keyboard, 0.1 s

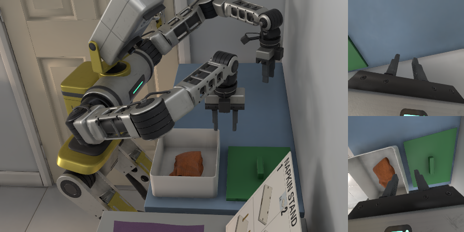R 89 787 1084, -1 100 0, 99 1 -13, 44. L 266 794 1372, 0 100 0, 56 0 83, 34. Base. Camera 936, -4 56 83, 100 8 0

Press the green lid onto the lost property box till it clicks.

R> d23 f8 s4
